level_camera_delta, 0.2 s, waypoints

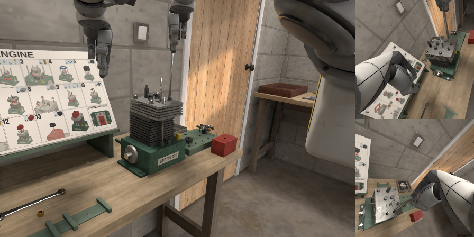R -13 2 769, -1 100 8, -9 -8 99, 0, tips 17 40 134, 18 58 136, 7 49 67, -11 46 61. L -186 70 609, 0 100 0, 19 0 -98, 14, tips 15 -31 134, 16 -74 136, 7 -47 80, -11 -43 71. Base. Camera 422, 2 29 96, 100 -6 0

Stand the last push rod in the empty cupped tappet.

R500507500500506500500t501510497i501488496m500500500r500499501 L500500500500500500501t500500500i500500500m500500500r500500500 B500500500
